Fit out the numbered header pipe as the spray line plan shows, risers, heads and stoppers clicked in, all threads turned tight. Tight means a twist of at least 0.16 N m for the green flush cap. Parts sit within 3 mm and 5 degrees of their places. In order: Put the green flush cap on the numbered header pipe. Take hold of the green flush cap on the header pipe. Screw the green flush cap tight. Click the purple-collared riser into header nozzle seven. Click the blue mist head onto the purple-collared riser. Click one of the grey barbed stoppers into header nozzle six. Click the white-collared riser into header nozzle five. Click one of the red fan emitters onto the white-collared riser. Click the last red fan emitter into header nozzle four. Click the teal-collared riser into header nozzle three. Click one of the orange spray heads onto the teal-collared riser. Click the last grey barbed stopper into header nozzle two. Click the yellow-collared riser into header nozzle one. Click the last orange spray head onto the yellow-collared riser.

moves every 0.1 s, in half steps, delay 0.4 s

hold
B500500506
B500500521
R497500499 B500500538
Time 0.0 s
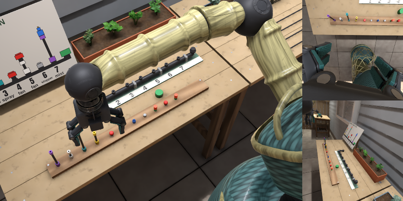C555 R464701361500600500595500530112e567648423

B500500547
R497500497 B500500545
B500500532
hold
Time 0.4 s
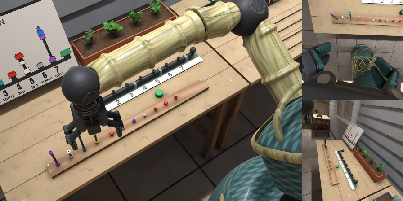C555 R461701357500600500594500534112e564648422

R503500503
R503500503
hold
hold
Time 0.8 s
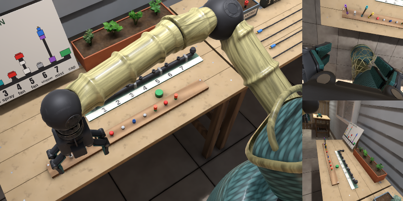C555 R454701342500600500590500545112e548648419

R507510517500498500460
R518520536500498500460
R528532556500498500460
R534540569500498500464
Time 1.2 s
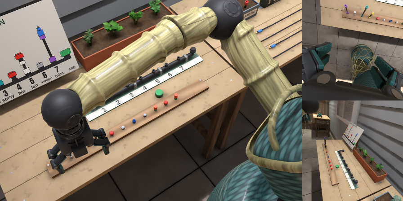C555 R454701343500600500590500544112e547648419

R539548578500498500500
R542552587500498500500
R543552589500498500500
R545552591499496498500
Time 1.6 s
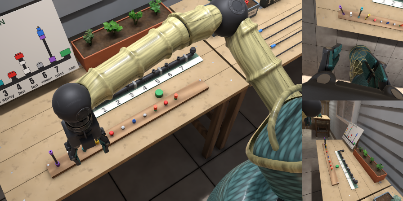C555 R459706352500600500589500546065e552651425

R545550589
R545550591502498499500
R545548591502498499500
R545548591502498499500
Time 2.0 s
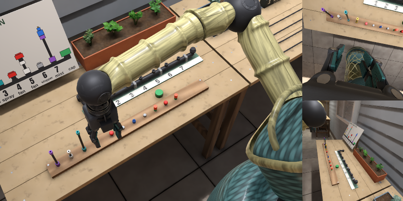C555 R467717370500600500588500547056e565659437

R545550591500498500500
R543550591500498500500
R543550591
R545550591502498499500e568542525
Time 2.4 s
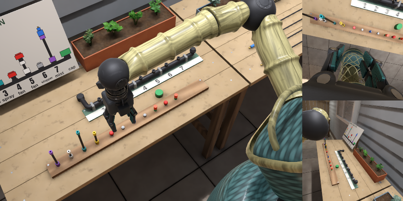C555 R477728390500600500587500549056e580667448

R545550589502496499500
R545552589
R543554589500498500500
R543554589500498500500
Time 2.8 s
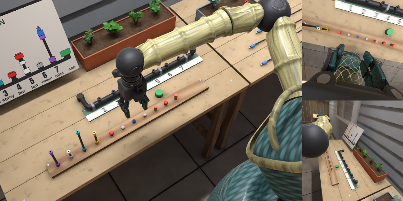C555 R486739410500600500586500550056e596675455

R543556589502498499500
R541558586502496499500e555540508
R540560582e552542507
R538562574
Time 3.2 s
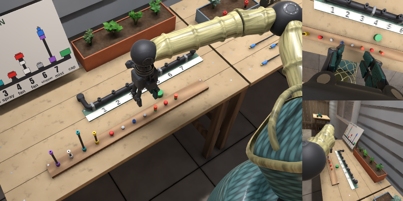C555 R496750429500600499585500552056e611684459

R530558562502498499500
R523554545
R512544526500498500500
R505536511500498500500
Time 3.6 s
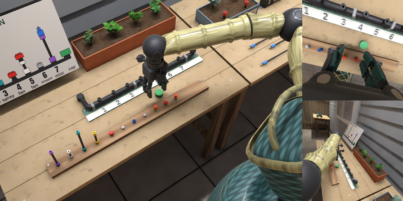C555 R504763448500600500584500554056e623693461

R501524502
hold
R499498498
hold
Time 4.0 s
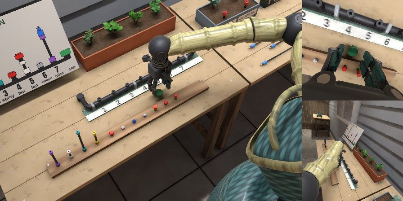C555 R509774456500600499583500555056e628699461

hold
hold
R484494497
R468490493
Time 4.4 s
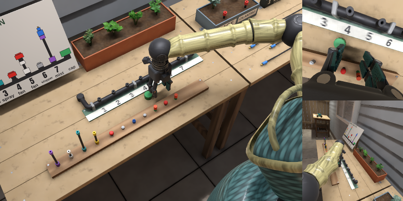C555 R509776456500600500583500555056e628700461

R457484490e463498501
R455482491
R460490492
R467500494
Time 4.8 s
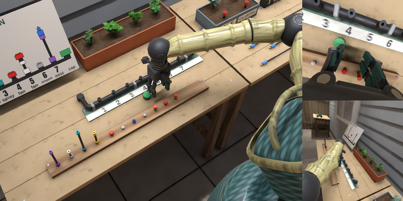C555 R507775456500600500583500555056e627700461

R479512494
R489520497
R496514499
hold
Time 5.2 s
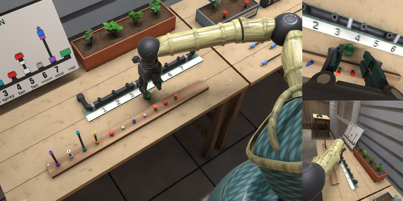C555 R498773454500600500583500555056e618699461

R499500498
hold
R500502500
R502512499
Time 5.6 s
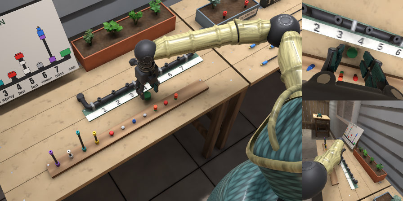C555 R496776454500600500583500555056e615700461

R501524497
R501530496
R499528496
R499520498
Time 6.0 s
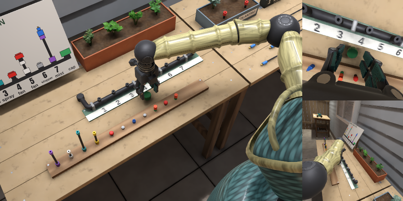C555 R496776454500600500583500555056e614700461

R500512500
R500506500
hold
hold
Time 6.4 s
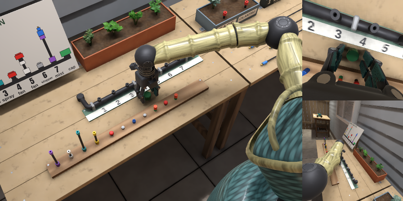C555 R496782453500600500583500555056e614703462

R500498500500500500460
R500498500500500500460
R500500500500500500460
R499500498500500500468
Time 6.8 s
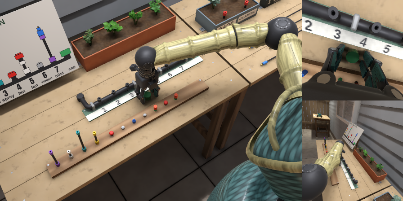C555 R496783453500600500583500555056e614704462

hold
hold
R498500501
hold
R500500500
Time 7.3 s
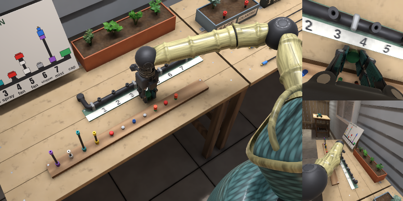C555 R496783453500600500583500555032e614704462

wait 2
R500488500
R500476500e506494500
R503462503e508488500
R509456508e510482499
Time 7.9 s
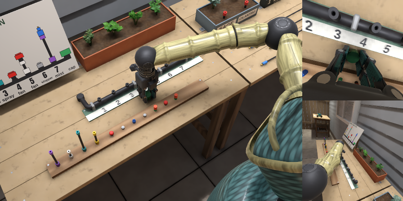C555 R496783453500600500583500555032e614704462

R522456524
R538462541
R551466557
R559468567
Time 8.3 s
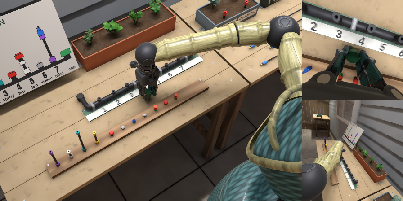C555 R496777454500600500583500556032e615702462

R564470570
R566470571e559492494
R567470573e561498494
R569470575
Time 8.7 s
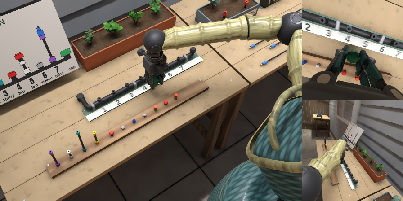C555 R505769464500600500583500555032e623698461

R569470573
R566470571
R566474571
R567480573
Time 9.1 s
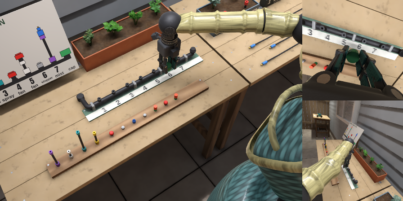C555 R519763479500600499583501556032e636696460

R564486570e539502490
R558494566e531508492
R548506554e524510495
R538514542
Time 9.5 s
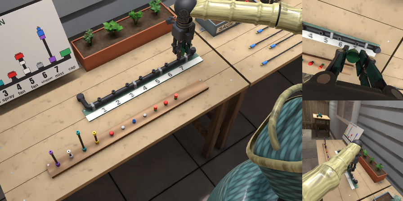C555 R534757495500600499583500556032e647694458

R524524524
R512526511502500499500
R503518503
hold
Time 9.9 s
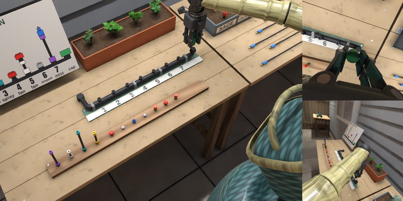C555 R546757509500600499583501555032e654695457

hold
hold
hold
hold
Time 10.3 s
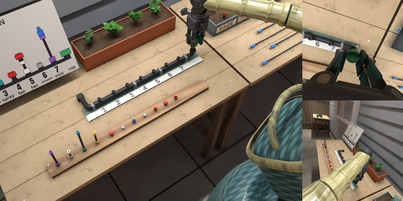C555 R548761511500600500583500556032e655697456

R495498497
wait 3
R499512498
R501526497
R501530497
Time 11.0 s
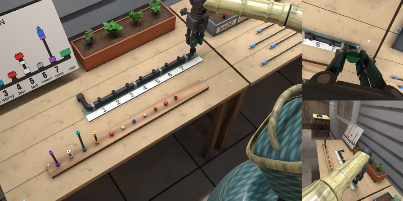C555 R548761511500600500583500555032e655697457

R502526499
R500518500
R500514500
R499510498
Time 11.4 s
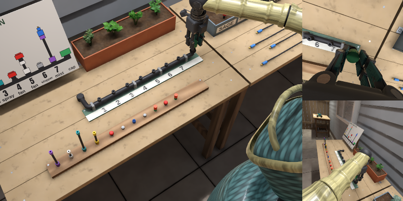C555 R548764511500600500583500555032e655698457

R499508498
hold
hold
R499504498500524500500
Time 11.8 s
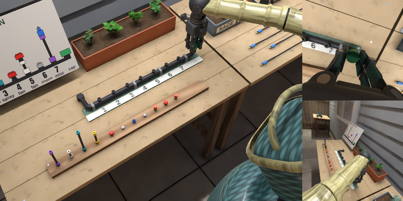C555 R548768511500600500583500555032e655700457

R499504498500552500500
R500504500500578500500e502502499
R500504500500594500500
R502504499500604500500
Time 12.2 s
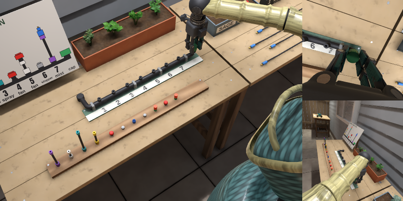C555 R548769511500600500584500554032e655700457

R502504499500608500500e500498500
R502504499500606500500
R502504499500606500500
R504504499500608500500e502498499
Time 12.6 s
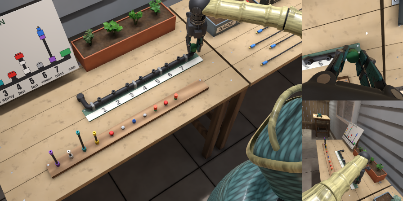C555 R548769511500600500600500497032e655700457

R504504499498608501500
R503504497498608501500
R503504497499608498500
R503504497499608498500e500498500
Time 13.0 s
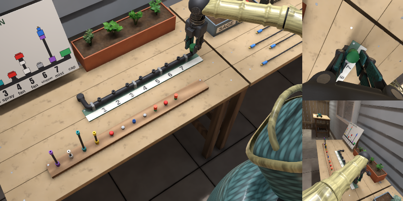C555 R547769511500600500569500427032e655698457

R503504495499606498500
R505504494499606498500
R505502494498606501500
R505502494498606501500e502498499
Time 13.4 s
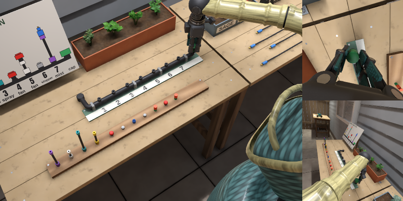C555 R547769511500600500496500400031e654697457

R503502495497606499500
R502502493497608499500
R502502493498608501500
R502502493498606501500e500498500
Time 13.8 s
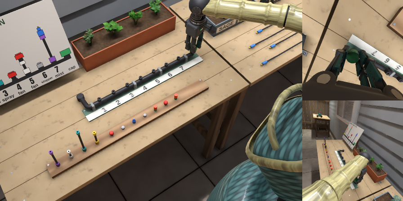C555 R547769511499600501427500432031e655695456

R500502494498606501500
R500502494498608501500
R500502494498606501500
R498502494498606501500e498498501
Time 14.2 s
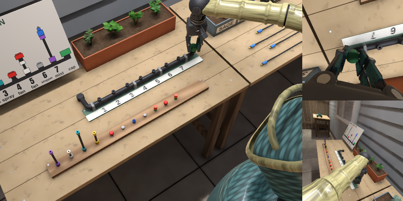C555 R548769511500600501400500503031e654694456

R498502494498604501500
R498502494498588501500
R498502494498566501500
R498500494498536501500
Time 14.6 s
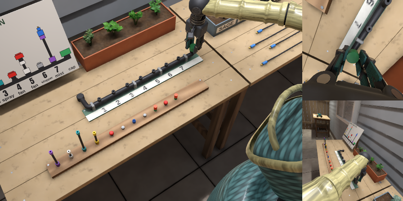C555 R548769511500600501432500573031e654692456

hold
hold
R498500494500500500512
hold
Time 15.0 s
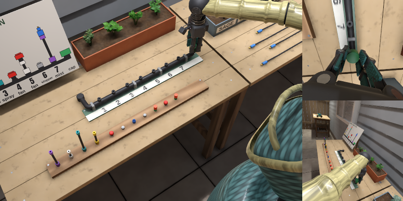C555 R548769511500600501483500598031e653691456

hold
R502500499498502501500
R503500501498498501500
R500500500500476500500
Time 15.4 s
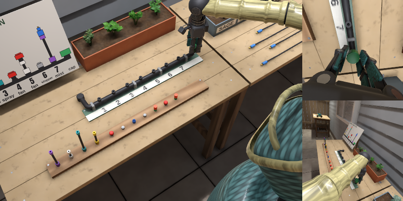C555 R548770511500600501484499599042e653690456

R497498499500450500500
R497498499500424500500e504514501
R500498500500406500500
R500500500500400500500
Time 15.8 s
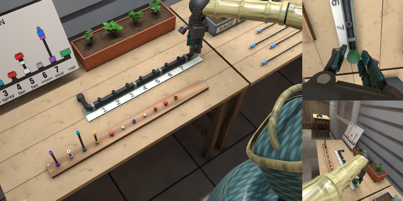C555 R548770511500600500482500598043e653691456

R499500498500396500500
R497500499500396500500
R499500498500396500500e503514501
R500498500500398500500
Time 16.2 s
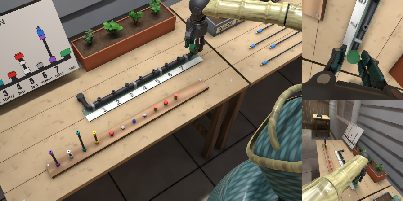C555 R548770511500600500430500572043e654692456

R500500500500398500500
R497498499500396500500
R499500498500396500500
R500500500500396500500e503514501
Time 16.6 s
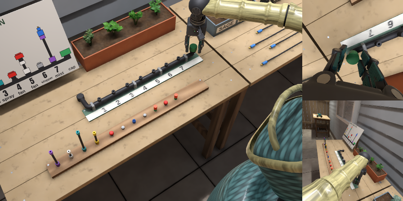C555 R548770511500600500400500503043e654694456

R500500500500398500500
R499500498500398500500
R499498498500398500500
R499498498500398500500
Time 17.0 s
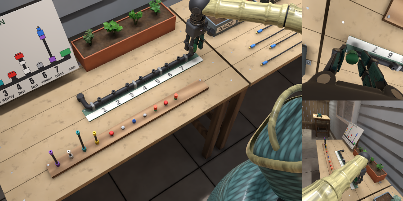C555 R548770511500600500427500432043e654695456

R500500500500396500500e504508499
R500502500500396500500
R499500498500398500500
R497496499500398500500e499510503
